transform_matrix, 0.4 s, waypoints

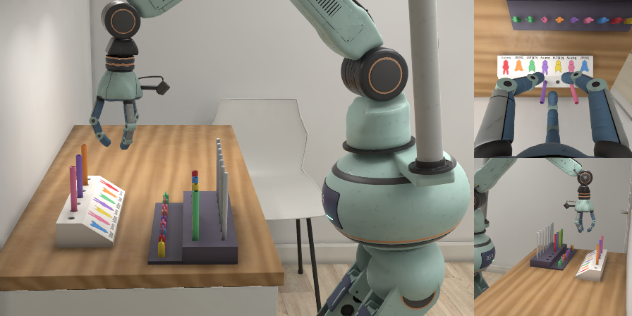R 539 93 187, 3 -1 -100, 51 86 1, 33, tips 0 -25 147, 21 12 147, -21 12 146. Base. Camera 429 1638 558, -9 -96 -26, -100 9 2
matrix: -0.859 0.511 0.034 0.539 0.511 0.860 -0.009 0.093 -0.034 0.009 -0.999 0.187; gripper: 0.033; thumb: 0.000 -0.025 0.147; index: 0.021 0.012 0.147; middle: -0.021 0.012 0.146
base: 0.000 0.000 0.000

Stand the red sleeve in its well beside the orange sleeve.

matrix: -0.855 0.519 0.012 0.386 0.519 0.855 -0.004 0.148 -0.012 0.003 -1.000 0.184; index: 0.021 0.013 0.147
